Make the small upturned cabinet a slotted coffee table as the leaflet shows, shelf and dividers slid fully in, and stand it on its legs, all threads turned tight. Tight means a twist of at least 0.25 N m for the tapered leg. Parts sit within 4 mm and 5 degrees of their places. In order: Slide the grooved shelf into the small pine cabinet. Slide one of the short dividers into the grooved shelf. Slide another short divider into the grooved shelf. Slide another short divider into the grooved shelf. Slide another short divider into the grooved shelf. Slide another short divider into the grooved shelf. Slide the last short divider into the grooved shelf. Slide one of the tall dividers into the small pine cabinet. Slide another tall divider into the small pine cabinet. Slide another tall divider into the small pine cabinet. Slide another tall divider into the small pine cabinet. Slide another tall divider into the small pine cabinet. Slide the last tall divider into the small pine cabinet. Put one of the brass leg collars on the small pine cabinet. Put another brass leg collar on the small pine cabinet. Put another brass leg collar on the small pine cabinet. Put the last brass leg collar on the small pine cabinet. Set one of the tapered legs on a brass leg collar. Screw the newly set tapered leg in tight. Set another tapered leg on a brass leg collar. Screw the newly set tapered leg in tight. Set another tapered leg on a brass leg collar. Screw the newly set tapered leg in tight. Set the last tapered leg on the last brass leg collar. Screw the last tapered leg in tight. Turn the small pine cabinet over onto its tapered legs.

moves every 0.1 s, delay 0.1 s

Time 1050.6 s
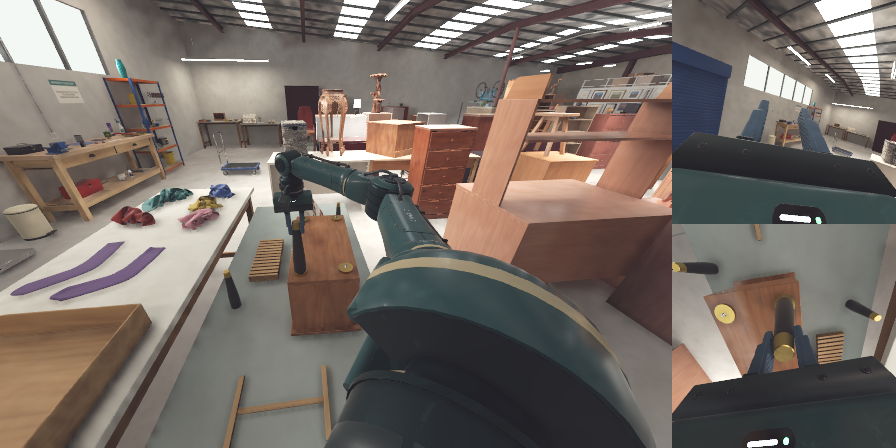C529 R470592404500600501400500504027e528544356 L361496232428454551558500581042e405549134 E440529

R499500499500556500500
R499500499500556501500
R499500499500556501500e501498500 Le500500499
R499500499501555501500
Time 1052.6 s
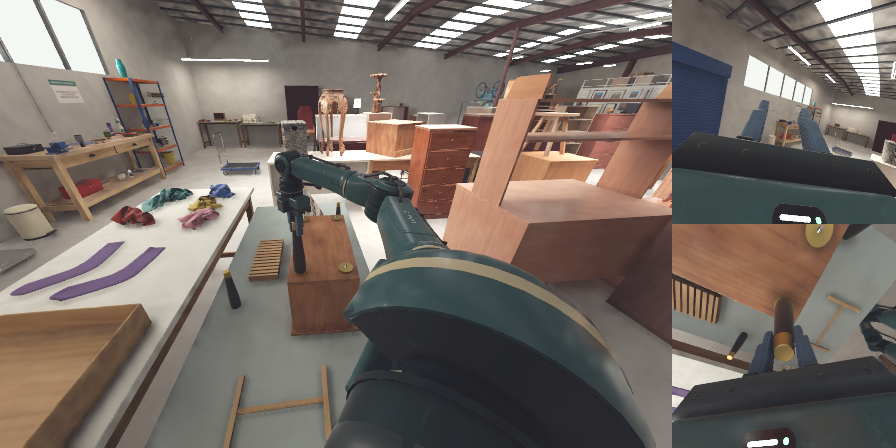C529 R470592404500600501551501414027e527545356 L361496232428454551558500581042e405550134 E440529

R498500498500555501500
R498500498501555501500
R498500499501552500500
R498500499501532500500
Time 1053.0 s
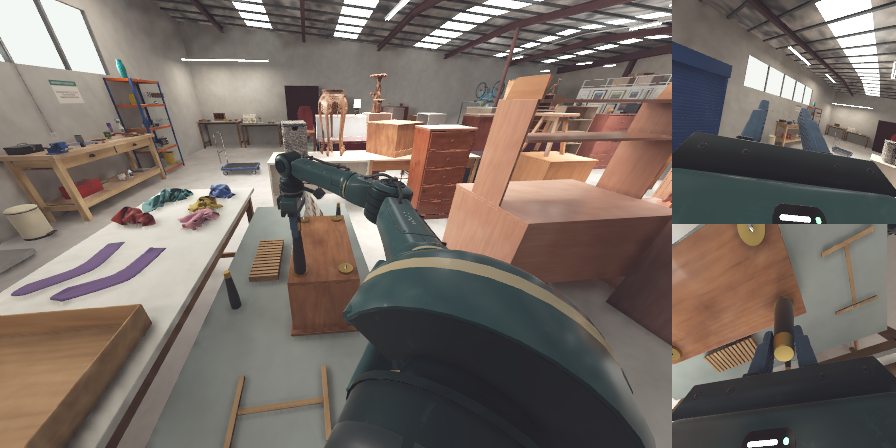C529 R470592404500600500473500404027e527546356 L361497232428454551558500581042e405550134 E440529

hold
R498500499501502500500
hold
hold
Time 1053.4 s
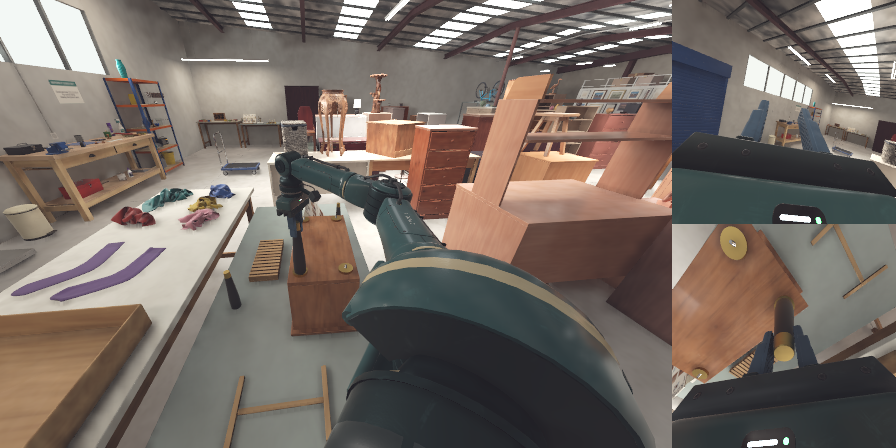C529 R470592404500600500464500407027e527546356 L361497232428454551558500581042e405550134 E440529

R500500500500500500500
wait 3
R499500499500478500511
R498500499500455500500
R498500499500446500500
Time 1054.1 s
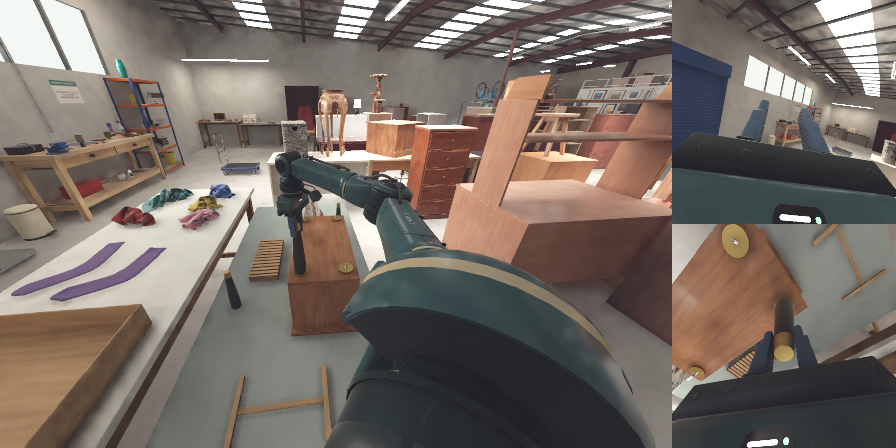C529 R470592404500600500485500401034e527546356 L361497232428454551558500581042e405550134 E440529

R500500499500446500500
R500500500500446500500
R500500500499446500500e501497500
R500500500499446500500
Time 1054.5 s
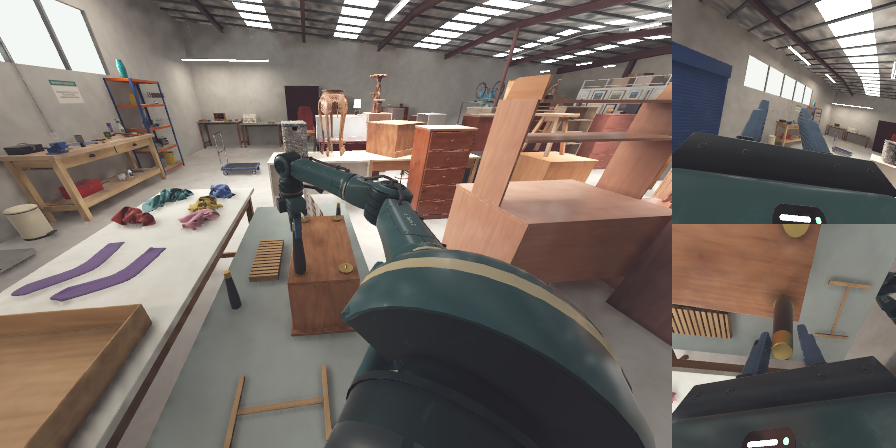C529 R470592403500600501561501421038e527546356 L361497232428454551558500581042e405550134 E440529

R500500501500446500500
R501500500500446500500
R501500500499446500500
R500500500499446500500
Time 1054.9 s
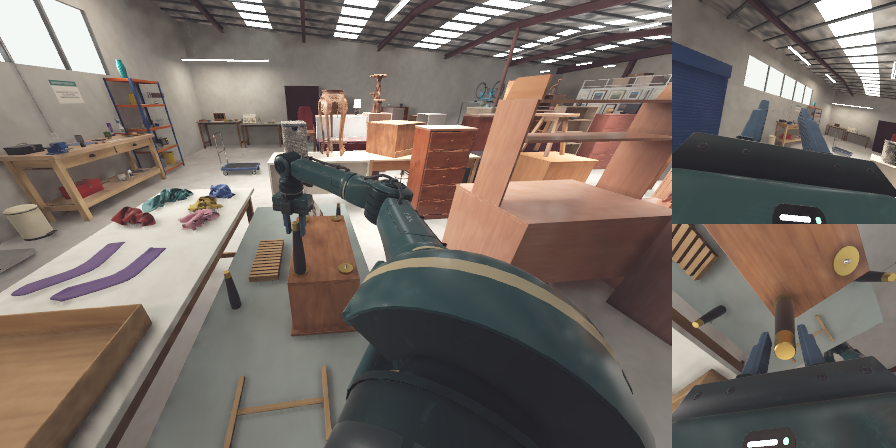C529 R470592403500600501600500490038e528546356 L361497232428454551558500581042e405550134 E440529

R499500500500449500500e500496501
R500500500500468500500
hold
hold
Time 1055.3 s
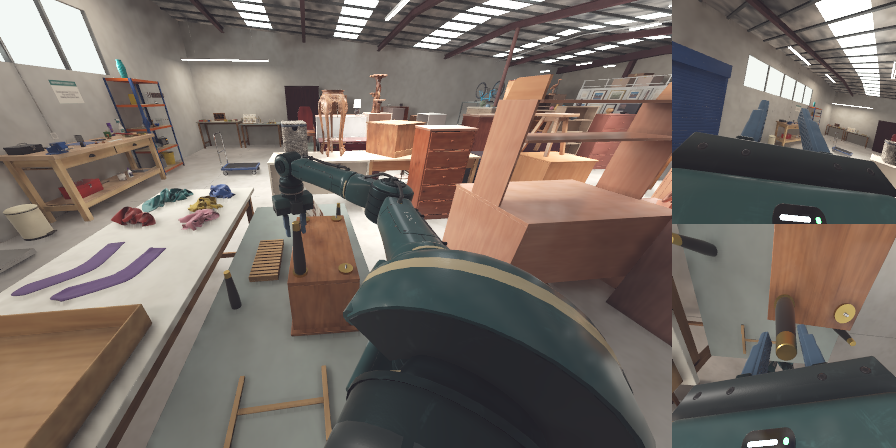C529 R470592403499600501588500547038e528545356 L361497232428454551558500581042e405550134 E440529

hold
R500500500500500499462
hold
hold
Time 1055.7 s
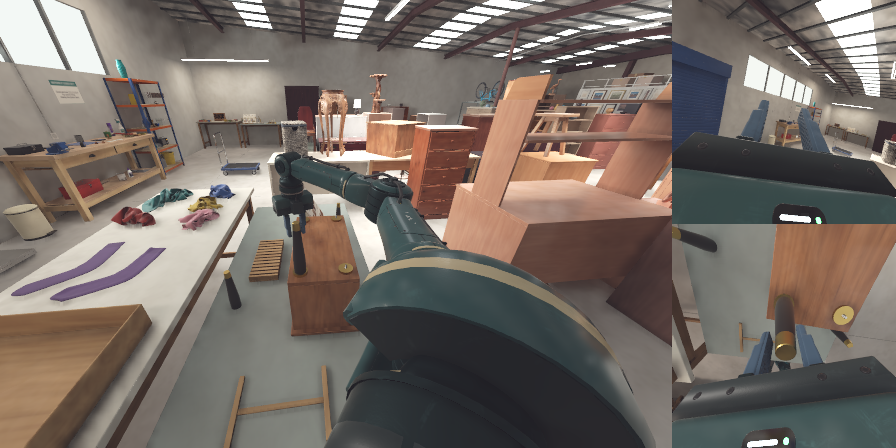C529 R470592404501600501588499547027e527545356 L361497232428454551558500581042e405550134 E440529

R498500499500500501500
hold
hold
R498500499500512501500
R498500499500534501500
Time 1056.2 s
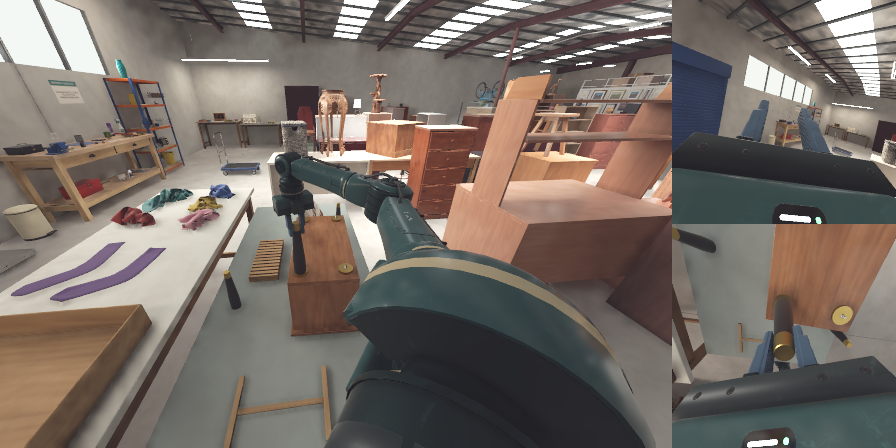C529 R470592404500600501589499545026e528545356 L361497232428454551558500581042e405550134 E440529

R498500499501549501500
R498500499501554501500
R500500500500498500500
R500500500
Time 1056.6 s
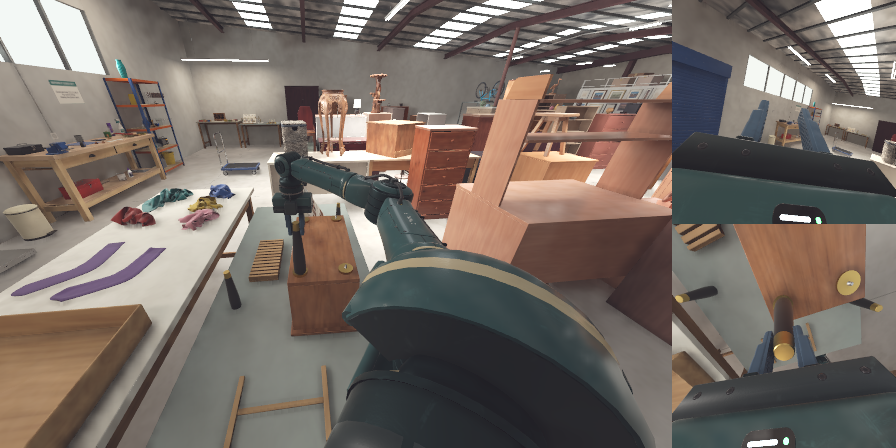C529 R470592404500600501599500488027e528546356 L361497232428454551558500581042e405550134 E440529

hold
hold
hold
R499500500500504500500
R500500500500508500500
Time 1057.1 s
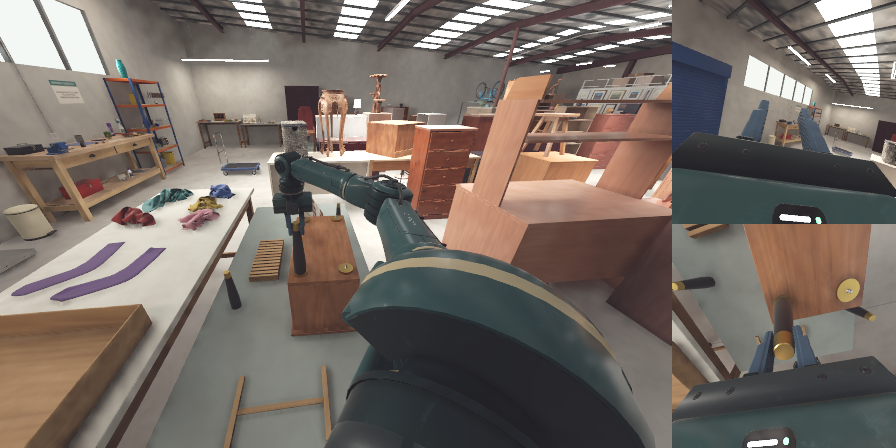C529 R470592404501600501600499509026e527546356 L361497232428454551558500581042e405550134 E440529

R500500500500510500500
R500501500500511500500
R500501500500512500500
R500501500500512500500
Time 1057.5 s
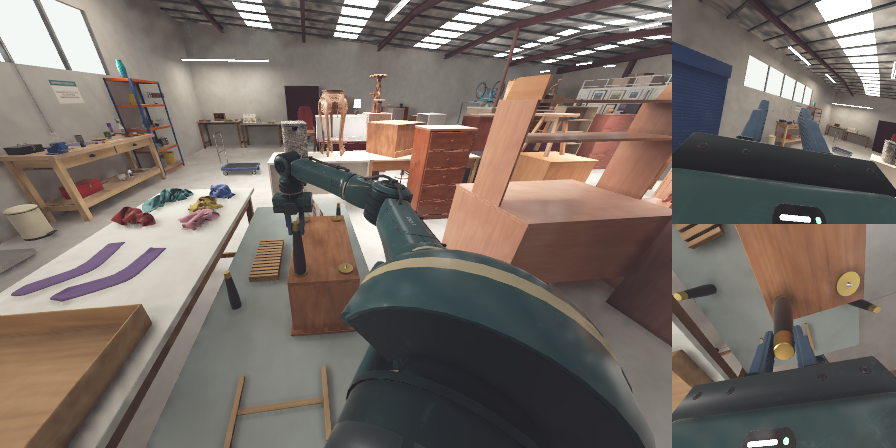C529 R470592404501600501600499497026e527546356 L361497232428454551558500581042e405550134 E440529

R500501500500512500500
R500501500500512500500
R500501501500512500500
R500501501500511500500
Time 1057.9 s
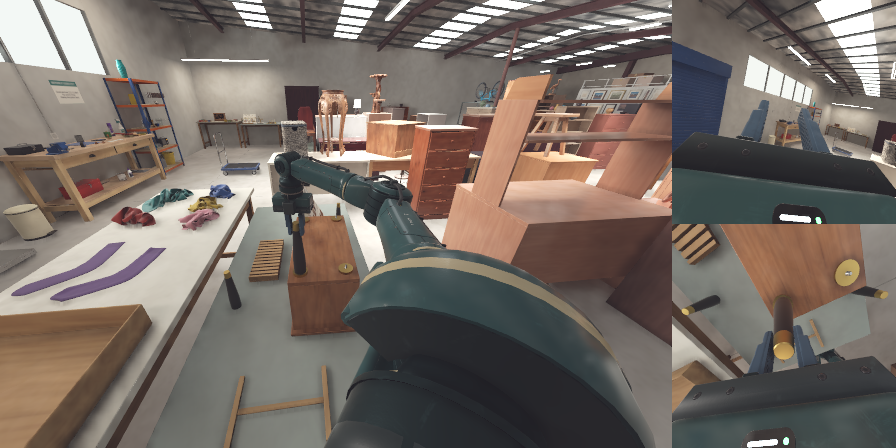C529 R470592404501600501598500481027e527546356 L361497232428454551558500581042e405550134 E440529

R500501500500508500500
R500501500
hold
hold
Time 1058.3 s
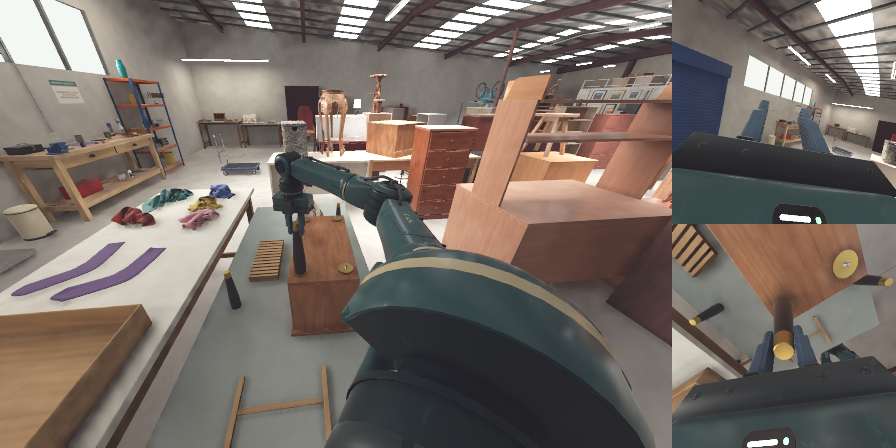C529 R470592404500600501596500474027e527547356 L361497232428454551558500581042e405550134 E440529

R500501500500478500526e501496501
R500501500500454500500
R500501500499445500500
R500500500499445499500
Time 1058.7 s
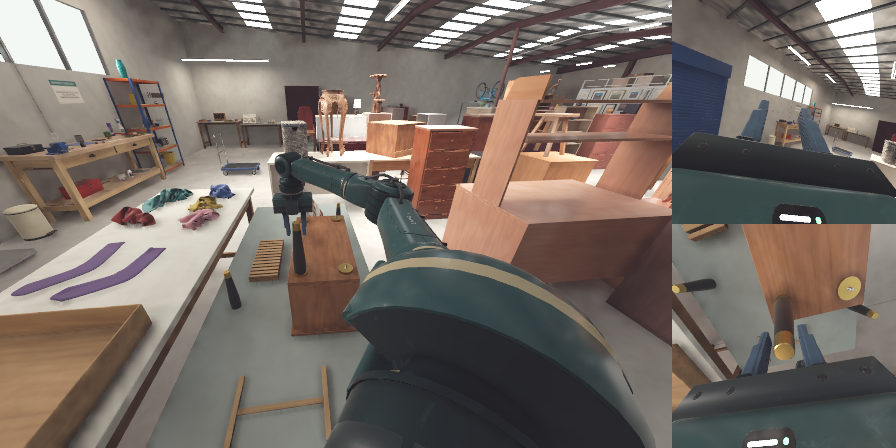C529 R470592404500600501596500527047e528546356 L361497232428454551558500581042e405550134 E440529

R500499500500444500500
R500499500500444500500
R500500501499444500500e500497500
R499500500499444499500
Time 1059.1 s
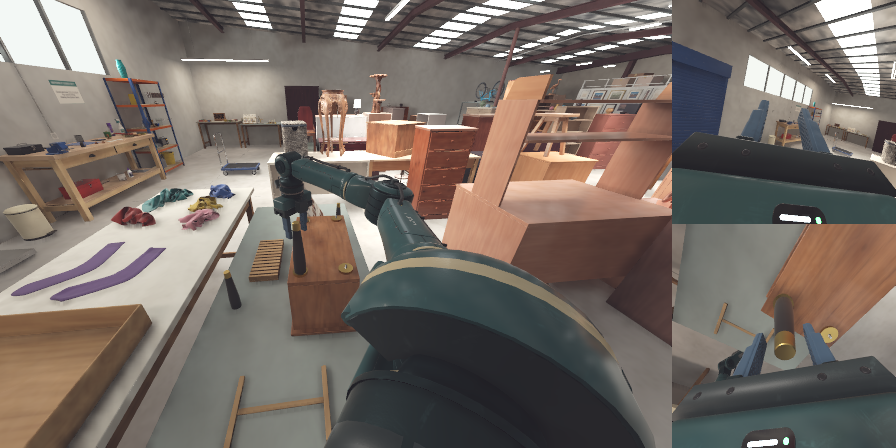C529 R470593404500600501544499590053e528546356 L361497232428454551558500581042e405550134 E440529

R500500500500445500500
R500500500500449500500
R501500500500467500500
R500500500
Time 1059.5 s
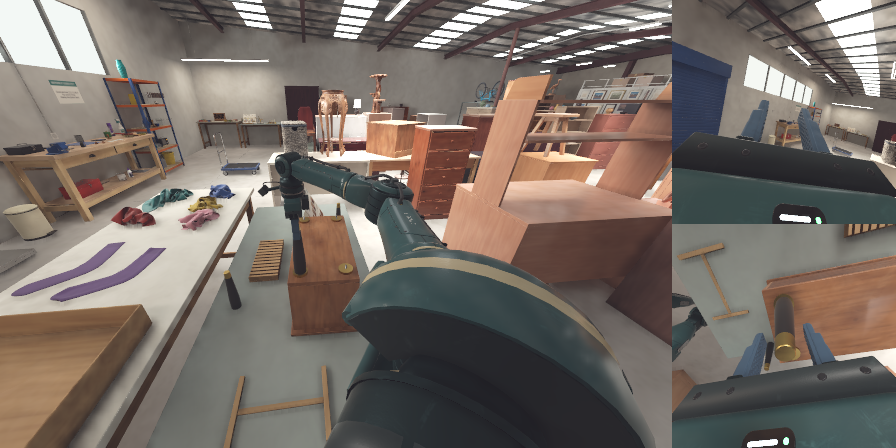C529 R470592404500600501477499597053e528546356 L361497232428454551558500581042e405550134 E440529

hold
hold
R510498502
R521495505
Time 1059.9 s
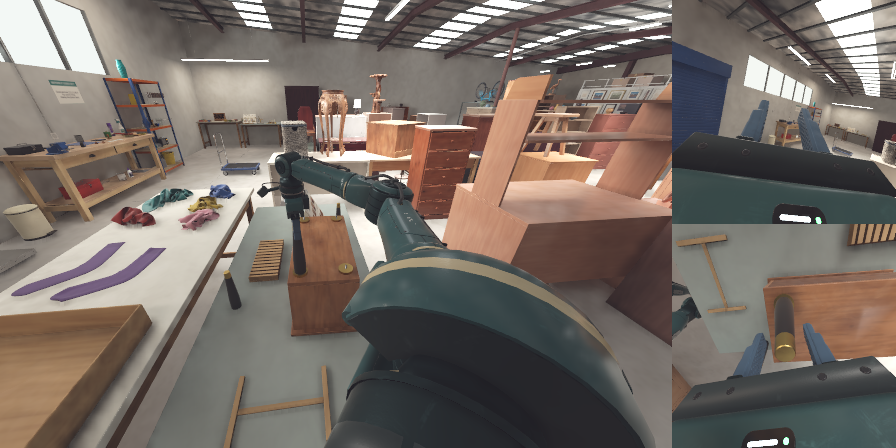C529 R472592404500600501476499597053e529546356 L361497232428454551558500581042e406550134 E440529

R528488507
R528479507
R518468505
R506462502
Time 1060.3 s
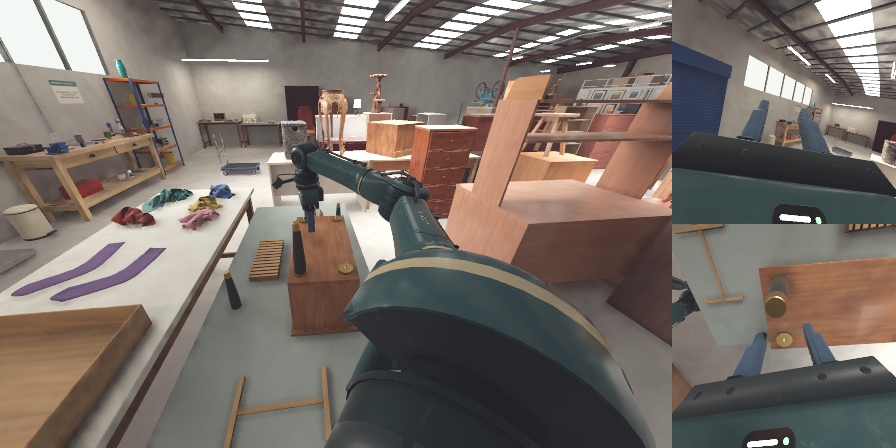C529 R482583407500600501476499597053e535544355 L361497232428454551558500581042e405550134 E440529

R500467500
R499478500
R500489500
hold
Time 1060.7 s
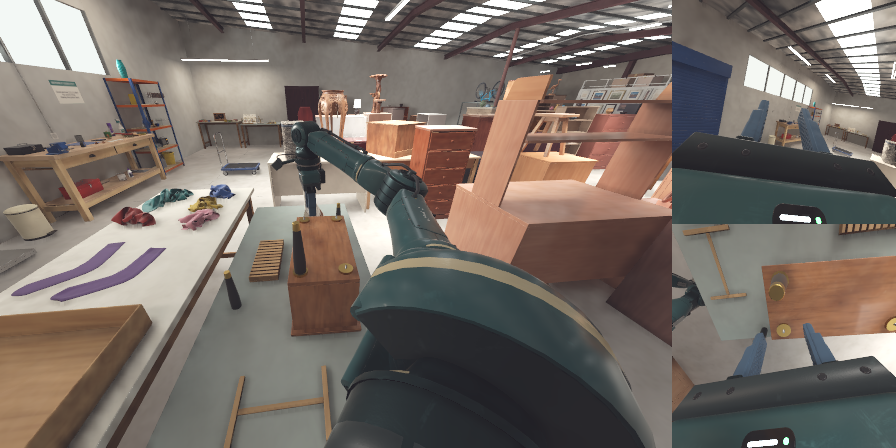C529 R483573407500600501476499597053e533541356 L361497232428454551558500581042e405550134 E440529

hold
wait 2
B501501501
B506505511
R499500500 B515513528
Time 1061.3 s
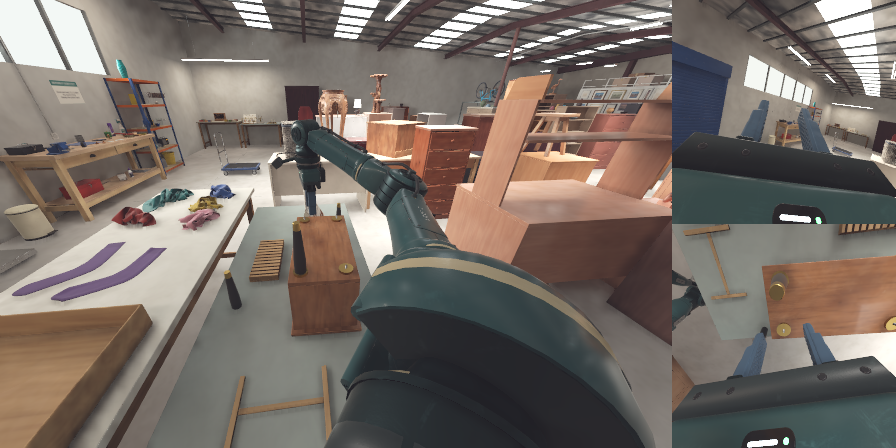C529 R482573407500600501476499597053e532541355 L361497232428454551558500581042e405550134 E440529

B524521545
B529527555
B530528557
B527525551
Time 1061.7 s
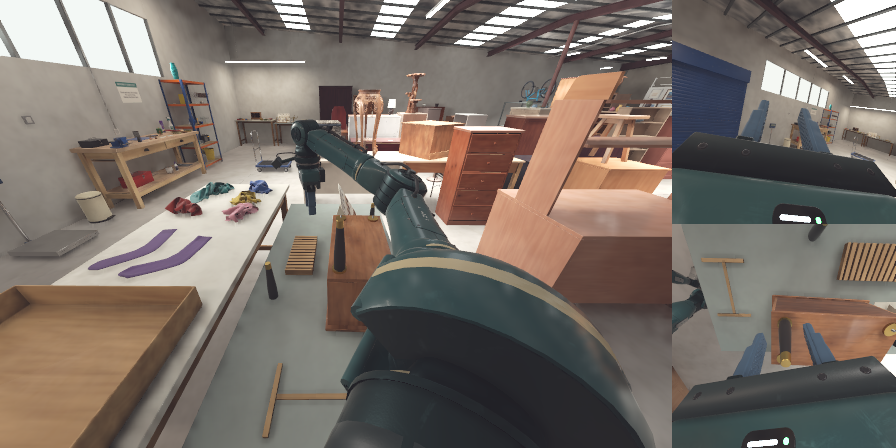C529 R482573407500600501476499597053e533541356 L361497232427454551558500581042e406550134 E440529

R502500500500500500500 B519518537
B509509518
hold
B500498500
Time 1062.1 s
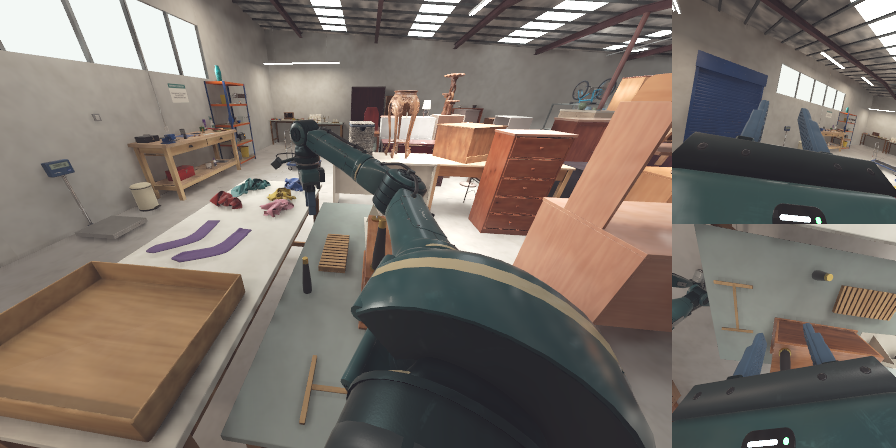C529 R483573407501600501476499597053e533541356 L361497232428454552558500581042e406550134 E440529

B501497502
B503498505
B504498507
B505498508
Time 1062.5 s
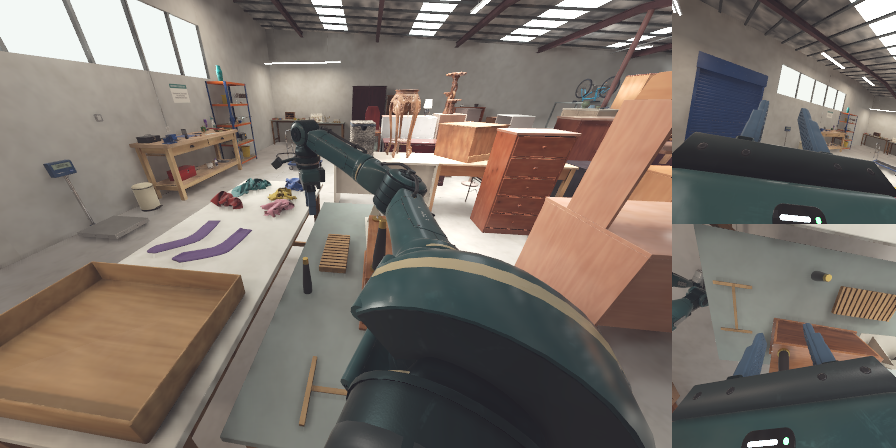C529 R482573407500600501476499597053e533541356 L361497232428454551558500581042e406550134 E440529

B506498509
B507497510
B507496511
B507496512
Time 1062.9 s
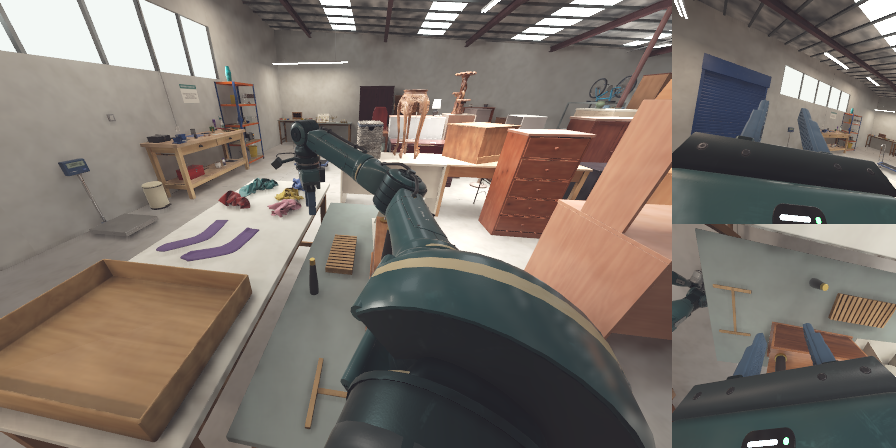C529 R482573407500600501476499597053e533541356 L361497232428454551558500581042e406550134 E440529

B508496513
B509496514
B509496515
R500500500 B509495515
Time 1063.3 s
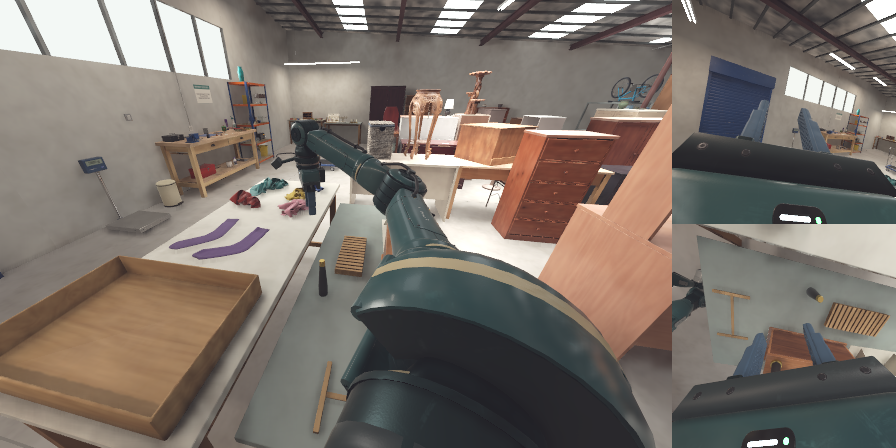C529 R482573407500600501476499597053e533541356 L361497232428454551558500581042e406550134 E440529

B509495515
B509495515
B510495516
B510495516
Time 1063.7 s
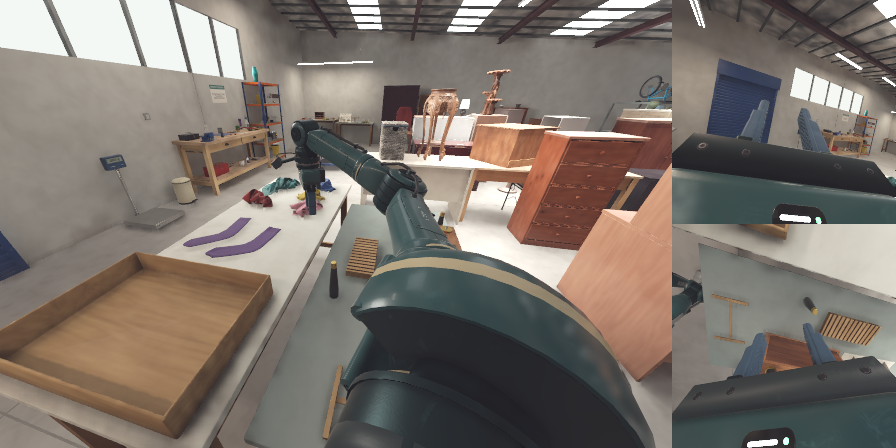C529 R482573407500600501476499597053e533541356 L361497232428454551558500581042e405550134 E440529

B509495515
B509496514
B509496514
B508496514
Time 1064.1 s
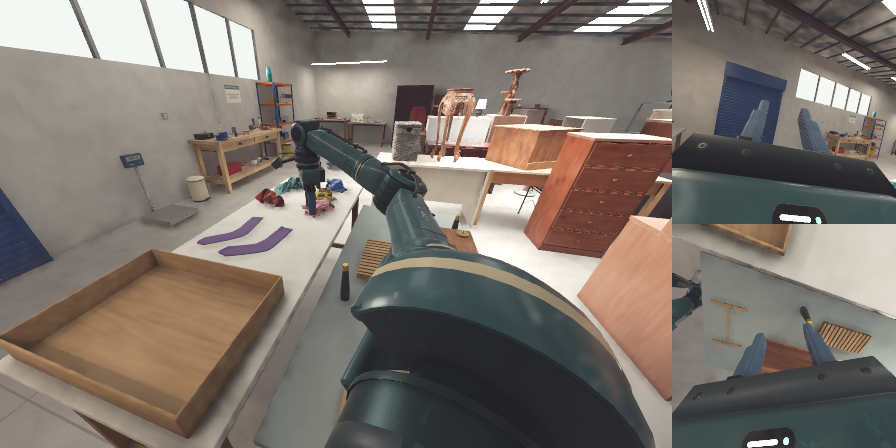C529 R482573407500600501476499597053e533541356 L361497232428454551558500581042e405550134 E440529

B508496513
B507496512
B507496511
B506497510
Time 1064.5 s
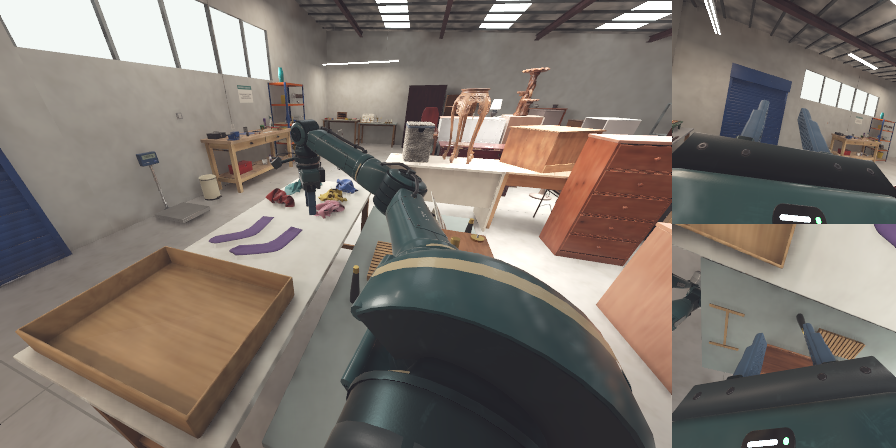C529 R482573407500600501476499597053e533541356 L361497232428454551558500581042e405550134 E440529

B505497508
B504498507
B503498506
B503499504
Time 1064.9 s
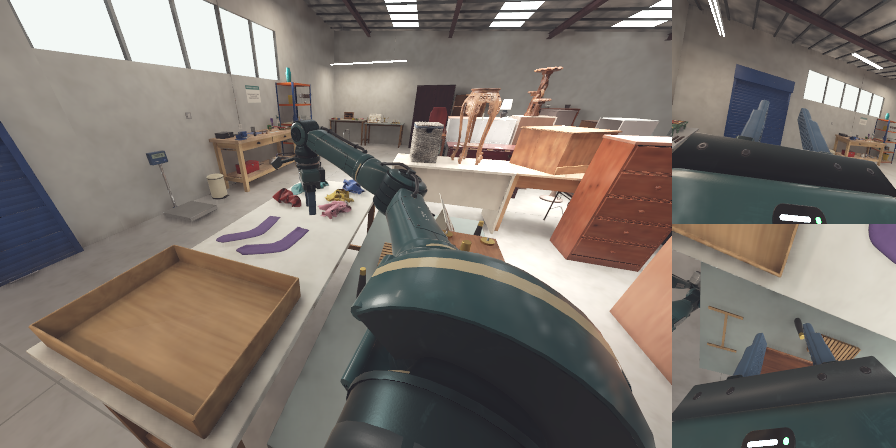C529 R482573407500600501476499597053e533541356 L361497232428454551558500581042e405550134 E440529

B502499503
hold
hold
hold
